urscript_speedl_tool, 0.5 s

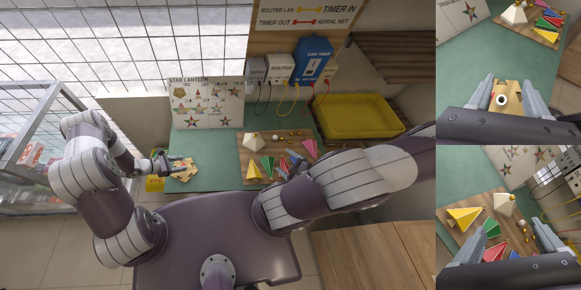R 280 653 304, -29 56 78, 37 -68 63, 80. L -175 762 341, 75 56 35, 42 0 -91, 50. Base. Camera 861, 0 86 50, 100 0 0

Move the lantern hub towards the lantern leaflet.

speedl(in_tool([-0.061, -0.011, 0.042, 0.48, -0.21, -1.00]), a=5) # right
rq_move(38) # right
speedl(in_tool([-0.026, -0.002, 0.018, -0.01, -0.01, 0.00]), a=5) # left
rq_move(118) # left
set_base([0.000, 0.000, 0.000])
